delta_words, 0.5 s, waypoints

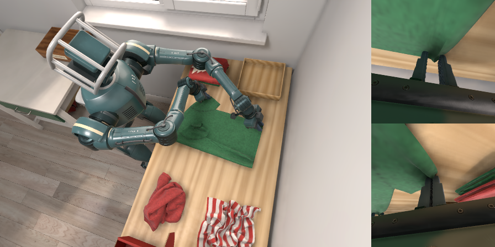R -23 1028 649, 49 86 16, -31 1 95, 2. L 234 1028 448, 48 86 -19, 37 -1 93, 21. Base. Camera 1045, -13 89 43, 99 14 0

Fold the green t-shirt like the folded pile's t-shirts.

R right 1 down 4 near 1 tipaway 0 close 2 L left 2 down 6 near 3 tipleft 1 close 7 B500500500
